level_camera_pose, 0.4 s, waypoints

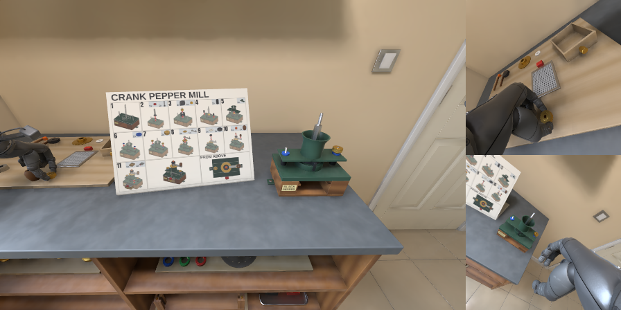R 320 62 186, 0 100 0, -1 0 100, 36, tips 15 21 124, 23 72 125, 6 72 126, -10 40 66, -21 39 60. L -591 335 438, 0 100 1, 27 1 -96, 11, tips 15 -28 124, 15 -65 126, 7 -44 74, -10 -40 66, -22 -39 59. Base. Head 0 17. Camera 366, 0 52 85, 100 0 0
R580515297500600500499500600036t500500500i500500500m500500500r500500500l500500500 L352584359500600501527501404011t500500500i500500500m500500500r500500500l500500500 B500500500 E500500

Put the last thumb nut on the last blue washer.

R580515296500600500500500600035r500500499l501500500 L352582359500600500527500404000t501488497i502513497m500500496r500500495l501499496 E500501
